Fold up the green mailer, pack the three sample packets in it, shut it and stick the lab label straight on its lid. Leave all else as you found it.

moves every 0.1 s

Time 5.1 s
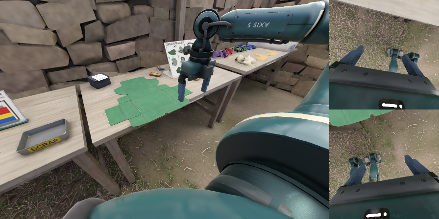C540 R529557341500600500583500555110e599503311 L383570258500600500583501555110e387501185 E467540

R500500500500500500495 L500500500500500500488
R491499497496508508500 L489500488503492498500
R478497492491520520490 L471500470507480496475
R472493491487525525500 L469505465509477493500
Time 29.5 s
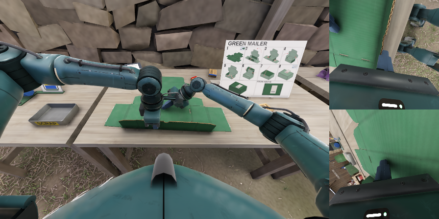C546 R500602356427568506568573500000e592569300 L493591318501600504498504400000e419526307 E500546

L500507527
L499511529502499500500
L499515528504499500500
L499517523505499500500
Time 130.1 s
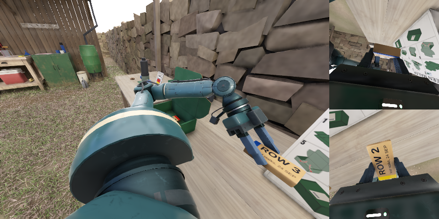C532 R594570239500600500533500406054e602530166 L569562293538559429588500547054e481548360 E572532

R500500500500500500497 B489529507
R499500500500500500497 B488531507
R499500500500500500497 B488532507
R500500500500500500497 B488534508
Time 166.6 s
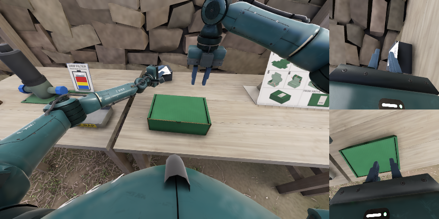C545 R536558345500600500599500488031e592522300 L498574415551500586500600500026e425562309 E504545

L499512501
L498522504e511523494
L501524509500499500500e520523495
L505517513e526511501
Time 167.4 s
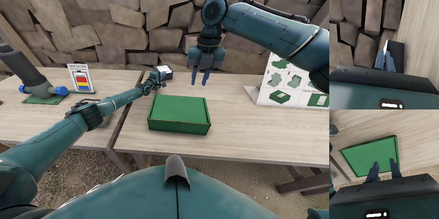C545 R536558345500600500599500488031e592522300 L501584421551500586500600501001e437568310 E504545

hold
hold
hold
hold
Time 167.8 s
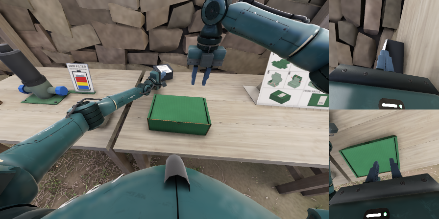C546 R536558345500600500599500488031e592522300 L501584422550500587500600500000e438567310 E504545

hold
R485505503 L500495499
R472509506 L500489498
R472509505 L500485496e492507496
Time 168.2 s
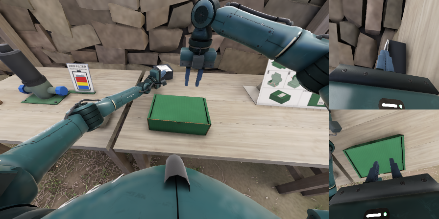C546 R528560347500600500599500488031e588523302 L500581421550500587500600500000e437568309 E504545

R481506503 L501481494
R489504502500499500500 L504476492501501500500
L503473492
L502473491
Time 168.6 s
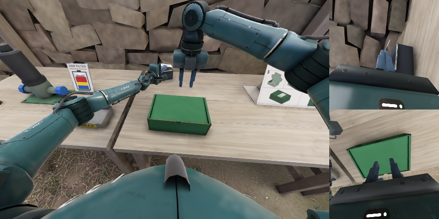C546 R524562348500600500599500489031e583524304 L502570418550499586500600501000e430562311 E504545

L501481494
L500493497
L491493485499501500500
L479486464500502500500
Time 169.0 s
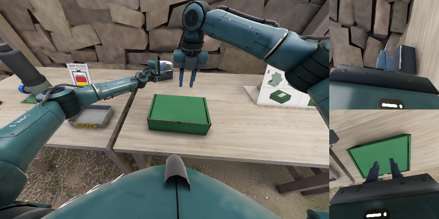C546 R524562348500600500599500489031e583524304 L499565412551500586500600500000e424555311 E504545

L473485448500505500500
L476490441500508500500
L483493438500509499500
L489495435500509499500
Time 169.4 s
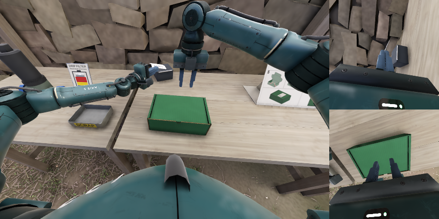C545 R524562348500600500599500489031e583524304 L490561386560500580500600500000e400549300 E504545

L497496434500509500500
L504498434500509500500e474494476
L513500435500509500500e482497482
L520501437500509499500e490501489
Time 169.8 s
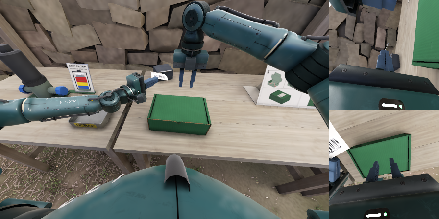C545 R524562348500600500599500489031e583524304 L493561358569501572500600500000e388548290 E504545

L528503440500509499500e498504498
L536504443501510500500e509507508
L542507449501508500500e520510519
L545511455500505500500
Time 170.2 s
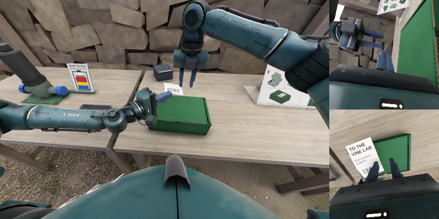C545 R524561348500600500599500489031e583523304 L510564335577500564500600500000e392550293 E504545

L540513465
L531513477500501500500
L518510488
hold
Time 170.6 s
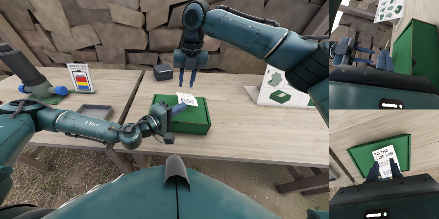C546 R524561348500600500599500489031e583523304 L521569327578500563500600500000e404558301 E504545

L501501500
L500500500
hold
L495501497500505499500
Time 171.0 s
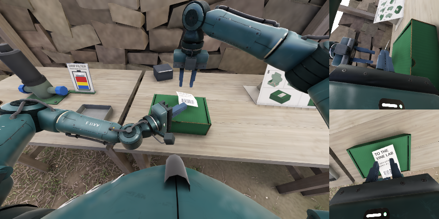C545 R524561348500600500599500489031e583523304 L521569326579500562500600500000e404558301 E504545

R500502500 L489502493500511499500
R500504500 L489504493500510500500
R500507500 L495506496499505501500
R501511500 L500509500498501501500
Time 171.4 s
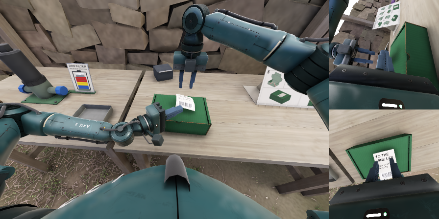C545 R524564348500600500599500489031e583524304 L517571324585501553500600499000e397557296 E504545

R500515500 L500510501496500500500
R500516500 L500511500495500500500
R500516500 L500511500495500501500e501500501
R500516500 L500511500496500501500e502498502
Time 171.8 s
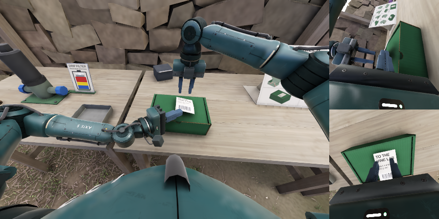C545 R524571348500600500599500489031e584528304 L518575324585505553499600492000e398558296 E504545

R500516500 L500510500496500500500e501500501
R500515500 L500508500496500500500e501502500
R500513500 L500507500496500501500e501501500
R500508500
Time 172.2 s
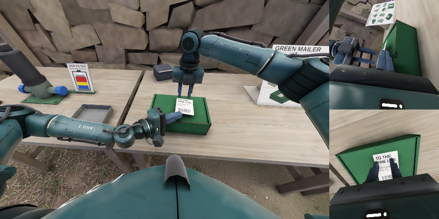C545 R524577348500600500599500489031e585531305 L517579325585508552499599487000e398559296 E504545

L500502500
L500501500499500500500
hold
hold
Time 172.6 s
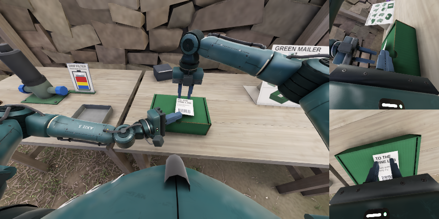C545 R524577348500600500599500489031e585531305 L518579325585509552499599486000e398559296 E504545

R503502500 L502499500500497500500
R505505499 L504499499500495501500
R504507499
R501508500
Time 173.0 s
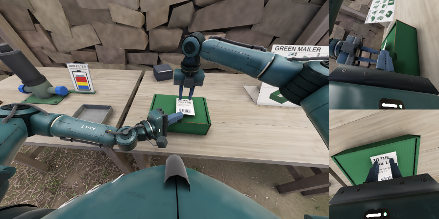C545 R526579348500600500599500489031e586532304 L519579324582510556498599486000e400559298 E504545

R500510500
R500512500 L500500500
R500515500e502503499
R500516500
